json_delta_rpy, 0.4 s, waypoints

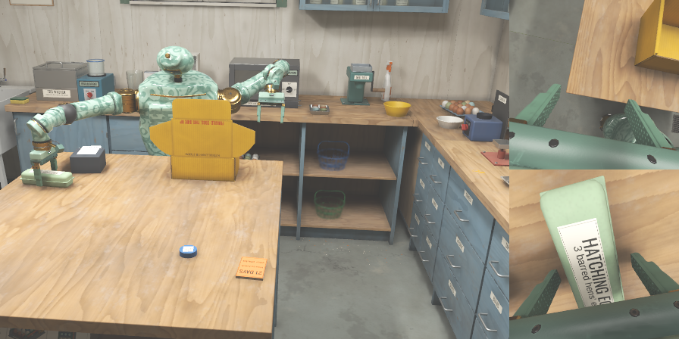R 611 -492 27, -1 1 -100, 96 -26 -1, 98. L 363 405 185, 45 -9 -89, -20 -98 0, 90. Base. Camera 2524 119 764, -93 10 -35, 10 100 2

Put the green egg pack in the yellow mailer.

{"right": {"position": {"x": 0.5, "y": 0.1, "z": 0.3}, "grip": 0.56}, "left": {"position": {"x": -0.1, "y": 0.0, "z": -0.1}}}
